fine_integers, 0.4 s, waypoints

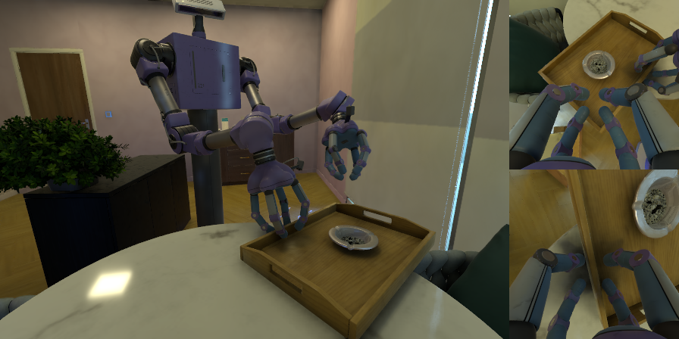R 707 -192 785, 31 6 -95, 52 -85 11, 49, tips 0 -35 179, 35 0 179, 0 34 179, -35 0 179. L 770 22 907, 42 -52 -74, -22 -85 48, 31, tips 0 25 179, 25 0 179, 0 -25 179, -25 0 179. Camera 1083 -641 1081, -72 66 -23, 68 73 -3
70671,-19215,78500,29548,8551,5012,4945,0,-3470,17914,3487,-4,17893,-40,3436,17933,-3508,-6,17940,77029,2172,90685,25102,-1363,6527,3058,0,2517,17866,2497,45,17896,43,-2501,17888,-2529,24,17912

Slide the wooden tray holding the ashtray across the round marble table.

70801,-19460,77857,30682,4988,5075,4946,0,-3430,17914,3449,-4,17889,-48,3446,17929,-3517,-6,17936,77031,2134,90690,25113,-1374,6534,3053,0,2514,17869,2480,63,17831,43,-2487,17890,-2518,29,17915
